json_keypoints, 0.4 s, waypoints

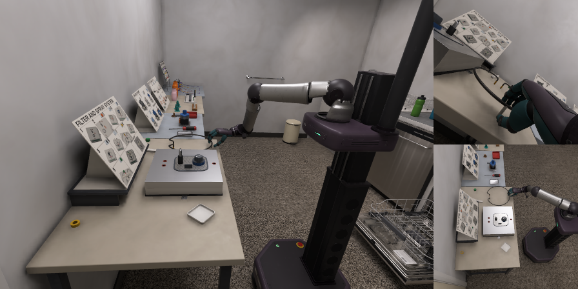R 525 -412 34, 62 4 -79, 78 5 62, 28, tips 15 25 125, 21 68 126, 4 68 125, -13 69 122, -27 71 109. Base. Camera 653 884 589, -11 -91 -40, -99 9 6
{"arm": {"points": [451.0, -417.0, 128.6, 505.9, -413.3, 19.3, 543.9, -410.7, 49.2], "thumb": [15.0, 24.9, 124.5], "index": [20.7, 68.4, 125.7], "middle": [4.1, 68.5, 125.4], "ring": [-12.7, 69.1, 121.8], "little": [-27.4, 70.8, 109.1]}, "base": [0.0, 0.0, 0.000]}

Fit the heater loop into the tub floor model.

{"arm": {"points": [451.2, -417.5, 122.6, 508.6, -413.4, 15.3, 541.4, -411.2, 41.1], "thumb": [15.0, 29.9, 124.5], "index": [20.7, 62.4, 125.7], "middle": [4.1, 63.5, 125.4], "ring": [-12.7, 63.1, 121.8], "little": [-27.4, 65.8, 109.1]}}
